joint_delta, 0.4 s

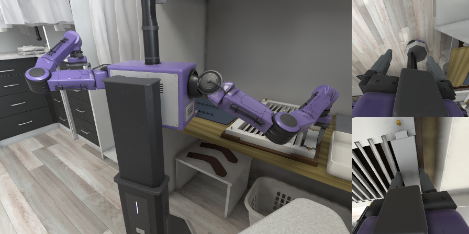R joints 147 120 50 86 -72 -126 32, 304 -680 58, 0 0 -100, -24 -97 0, 48. L joints 89 141 122 125 -5 -154 104, 147 535 290, 0 0 -100, 77 -64 0, 94. Torso joints 806. Base. Camera -672 -415 528, 84 37 -40, 39 -92 -2

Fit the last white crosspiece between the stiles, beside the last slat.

R496497508503510490498501 B500500500
